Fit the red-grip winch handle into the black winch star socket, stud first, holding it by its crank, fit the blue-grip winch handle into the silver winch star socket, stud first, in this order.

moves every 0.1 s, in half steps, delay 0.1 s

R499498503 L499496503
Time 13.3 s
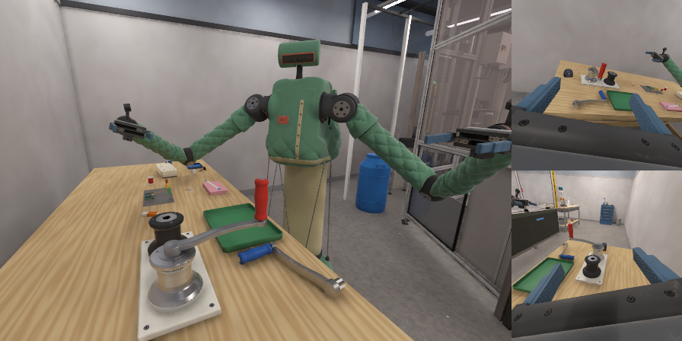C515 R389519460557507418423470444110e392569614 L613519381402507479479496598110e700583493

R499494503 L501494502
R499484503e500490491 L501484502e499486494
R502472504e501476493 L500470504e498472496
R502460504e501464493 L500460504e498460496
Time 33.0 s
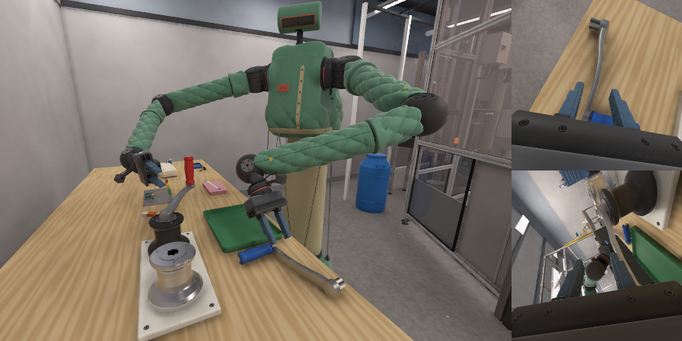C515 R425552424572516433502597525042e376490577 L518585384537578450420500440042e618501414

L518528482501500502500
L521536475
L521536475
L518530482
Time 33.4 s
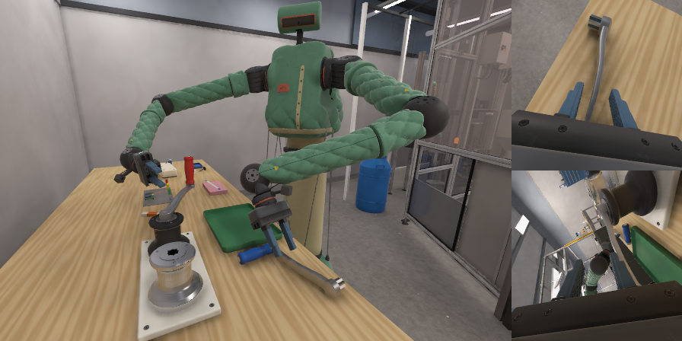C515 R425552424572516433502597525042e376490577 L521591379537578450420500440042e619503415

L514522488
L509514491
L504506495
hold
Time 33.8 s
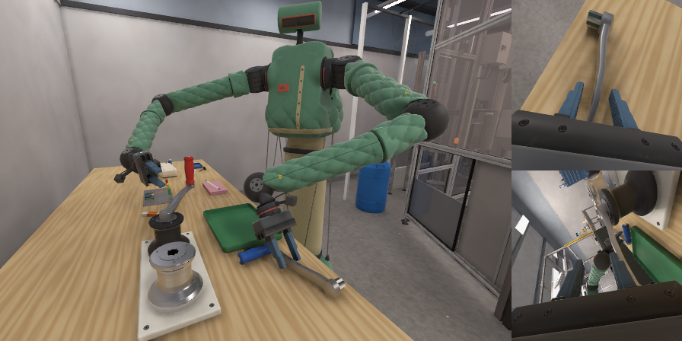C515 R425552424572516433502597525042e376490577 L523596376537578450420500440042e620505416

hold
L503496501500500500460
L503496501500500500460
L503498501500500500460
L503498501500500500477
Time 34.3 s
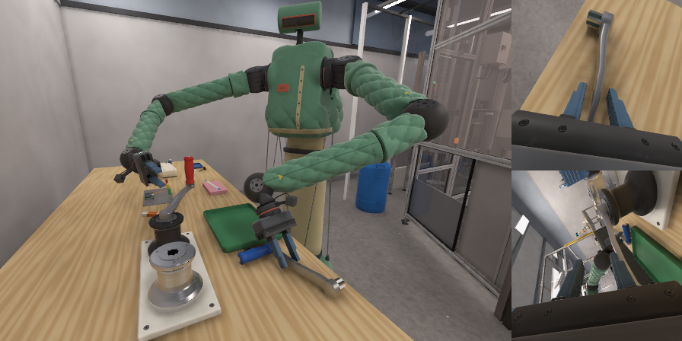C515 R425552424572516433502597525042e376490577 L523596376537578450420500440023e620505416

hold
L503492501
L503486501
L498470501499500503500
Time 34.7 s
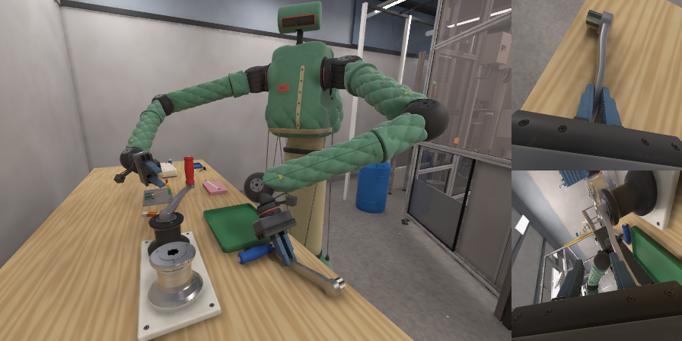C515 R425552424572516433502597525042e376490577 L523596377537578450420500440012e620505416

L494458501499502507500
L487444500499506514500
L479438502497510520500e515478494
L468438503496512527500e518478495
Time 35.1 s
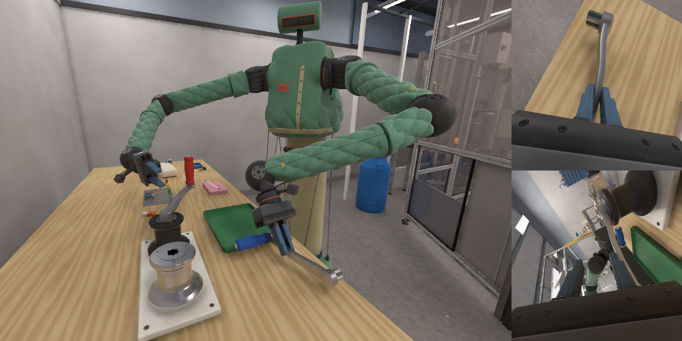C515 R425552424572516433502597525042e376490577 L520585377527581448418491444012e625500414

L462440502496512531500
L459440499498514535500
L457442500498516535500
L458446502496516536500
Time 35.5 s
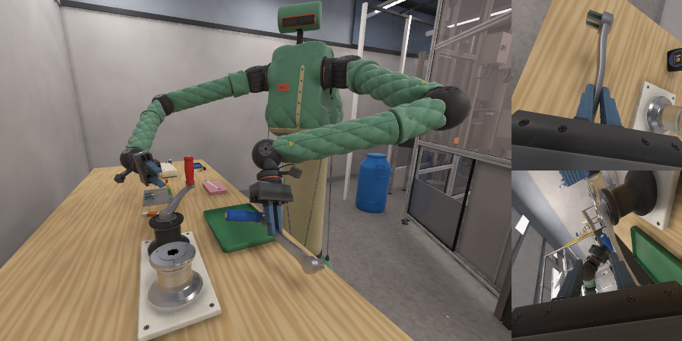C515 R425552424572516433502597525042e376490577 L512574377504584446417473452012e631497414

L457448504496516536500
L459452504498514535500
L456452503496514536500
L458456502496514536500
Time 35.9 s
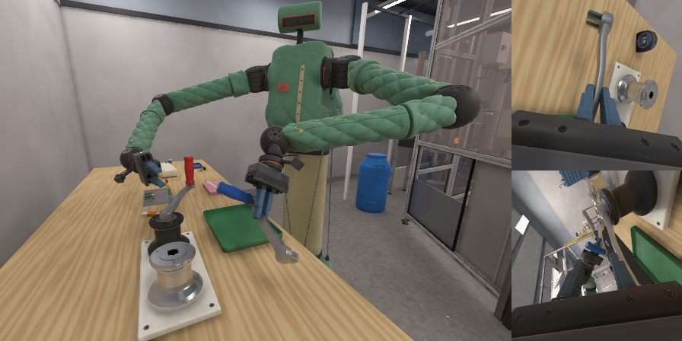C515 R425552424572516433502597525042e376490577 L502564377476580445422450462012e639496415

L457458504496516536500
L459462504496516536500e510512506
L459468504496514536500e508516507
L460474505496514536500
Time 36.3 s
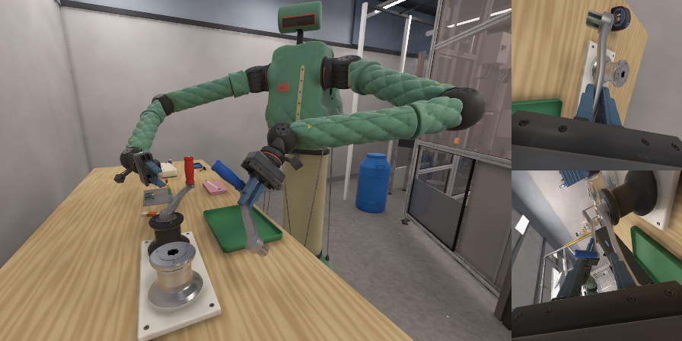C515 R425552424572516433502597525042e376490577 L490555377446567448436428473012e645498418

L460478505496516536500
L460478505496516536500
L460482505499514537500
L463486506499514537500
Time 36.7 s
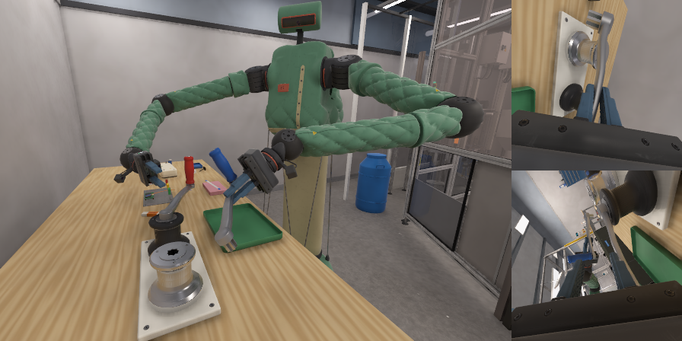C515 R425552424572516433502597525042e376490577 L481551378425549455455413480012e647506421

L461488507497516538500
L462490504496514536500
L463494506496514536500
L465500507497512533500
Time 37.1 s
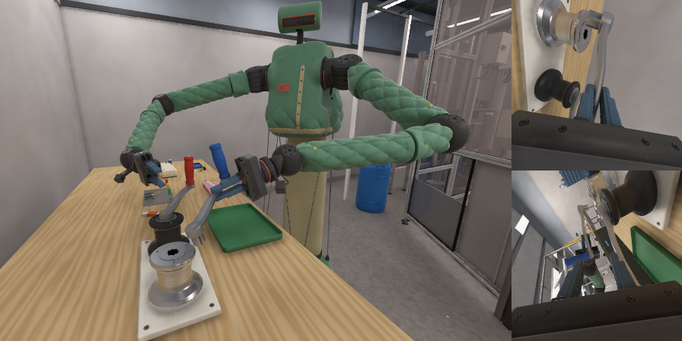C515 R425552424572516433502597525042e376490577 L472549379410526464478404486012e644520427

L471506506498512530500
L480510504497508524500
L488512504498506517500
L495512503500502509500
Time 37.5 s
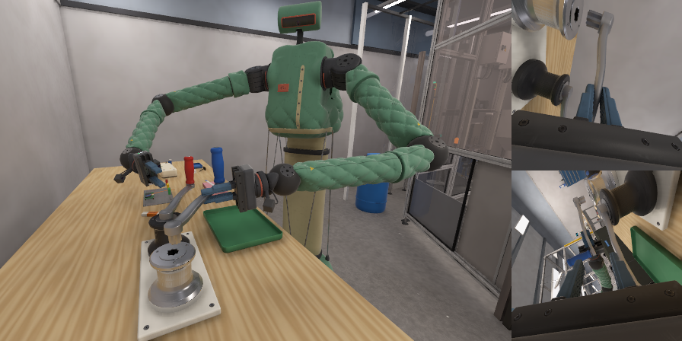C515 R425552424572516433502597525042e376490577 L467552380405509471494401489012e639535436

L498508501500500504500
L501504502
hold
hold
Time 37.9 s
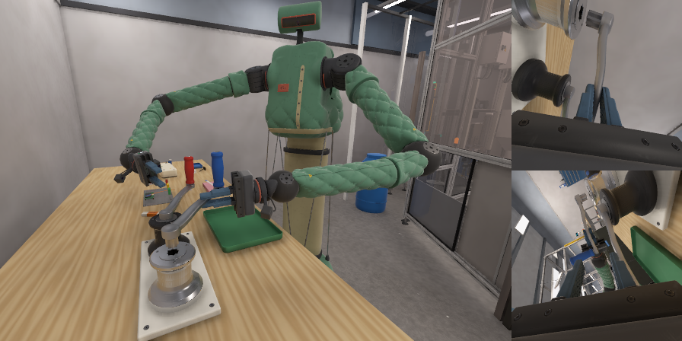C515 R425552424572516433502597525042e376490577 L466554380405508471496401488012e638537437

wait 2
L504498500
L504502500
L504508500498500501500
L503510501
L503510501
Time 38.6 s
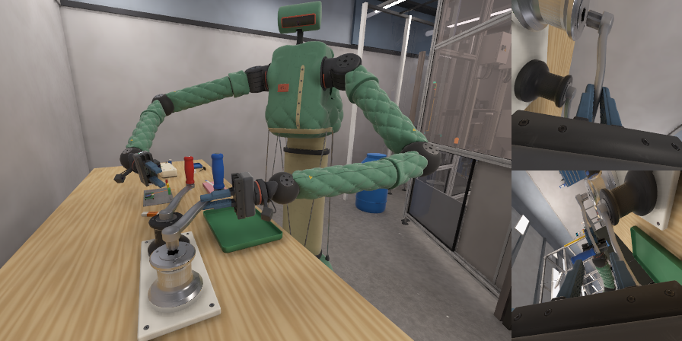C515 R425552424572516433502597525042e376490577 L467555380405508471496401489012e638538438

L503508501
L503508501
L503506501
hold
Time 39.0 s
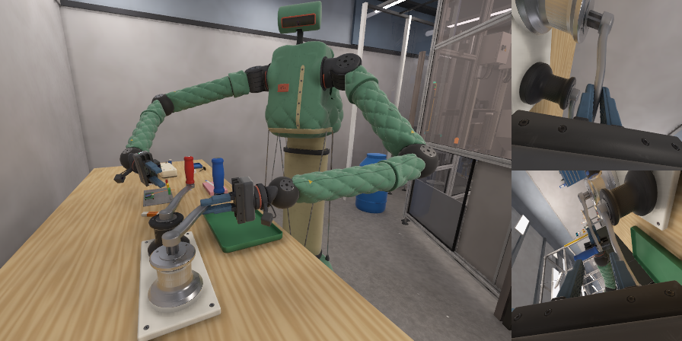C515 R425552424572516433502597525042e376490577 L466558380405507471496401489012e638540439

L504496503
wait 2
L504498503
L503502501
L503506501
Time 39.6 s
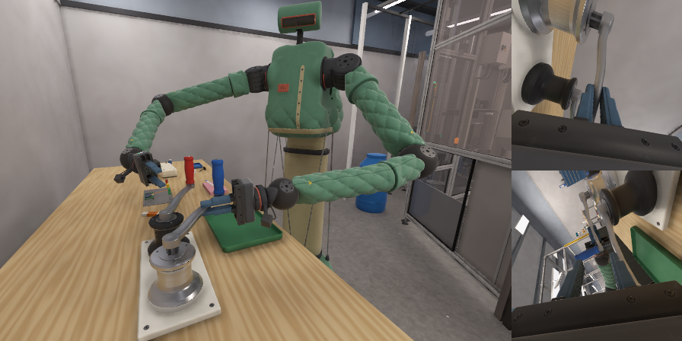C515 R425552424572516433502597525042e376490577 L466559380405507471496401489012e637541440

L503508501
L503510501
L503510501
L503508501
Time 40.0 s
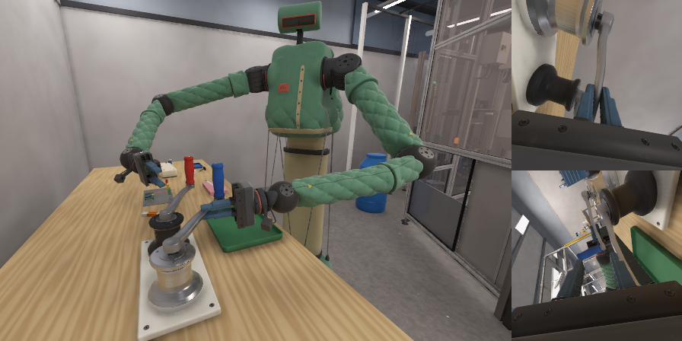C515 R425552424572516433502597525042e376490577 L466562380405507471496401489012e637541440

L503504501
hold
hold
hold
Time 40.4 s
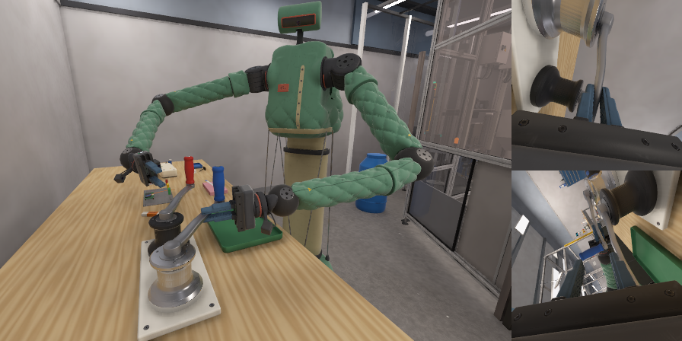C515 R425552424572516433502597525042e376490577 L466563380405507471496401490012e636543442

L503500501502500499530
hold
hold
L503496501
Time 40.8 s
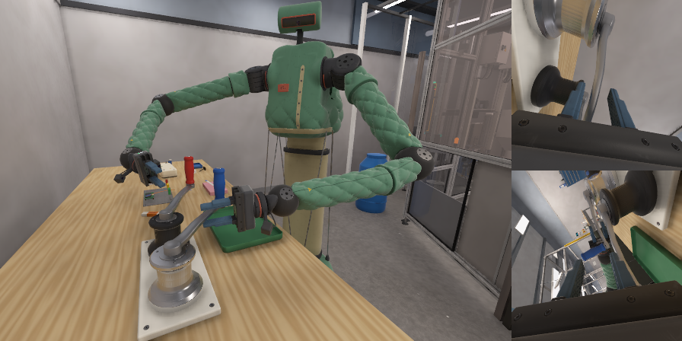C515 R425552424572516433502597525042e376490577 L466564380405507471496401489042e636543441

L505496502
L511496503
L522496507
L533494512
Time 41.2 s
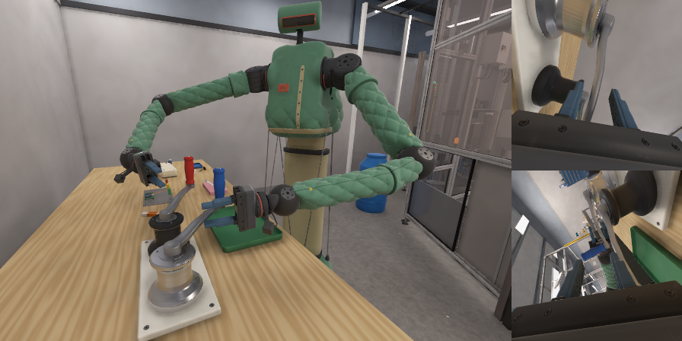C515 R425552424572516433502597525042e376490577 L468563380405508471495401489042e639542442

L544492515
L551488516
L557480518
L559470518
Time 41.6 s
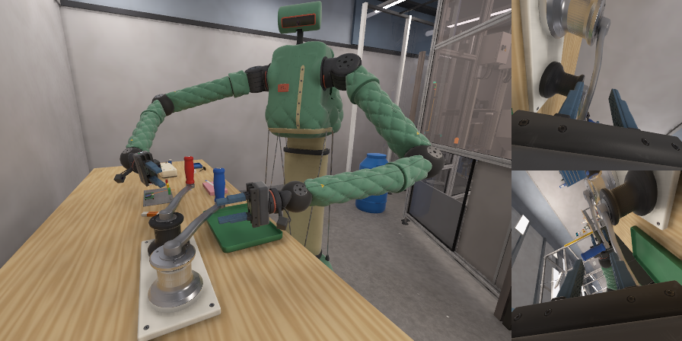C515 R425552424572516433502597525042e376490577 L479561383405508471495401489042e649541444

L556462516
L551460516
L541464514
L525474509
